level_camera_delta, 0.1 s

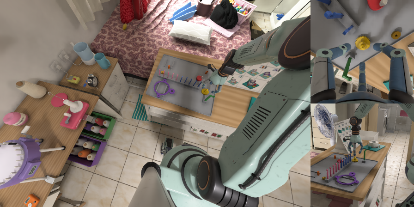R 374 625 364, -1 100 0, 100 1 -3, 62, tips 0 -39 147, 34 19 147, -33 20 147. Base. Camera 704, 0 93 36, 100 0 0

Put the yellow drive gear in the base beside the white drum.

R500506501500500500501t500500500i500500500m499500500
